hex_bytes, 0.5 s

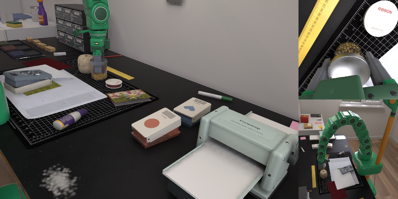R -190 322 953, 0 100 1, 5 1 -100, 73. Camera 375, 2 44 90, 100 -5 0

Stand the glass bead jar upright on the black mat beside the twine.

7FF7F86E7800800800170
